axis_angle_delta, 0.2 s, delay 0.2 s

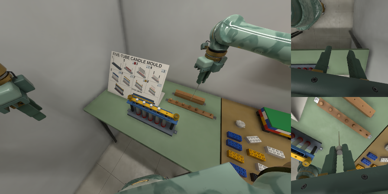R 460 -367 1074, 0 -2 -100, 10 -99 2, 13. L 379 283 1118, 0 1 -100, 80 59 0, 35. Base. Camera 141 -16 1378, 66 -14 -74, -21 -98 0

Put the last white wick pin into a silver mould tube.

right position: -3.0 9.5 3.1; rotation: 0.69 0.73 0.04 0.6; gripper: 1.0
left position: 0.0 0.0 0.0
base: 0.0 0.0 0.0
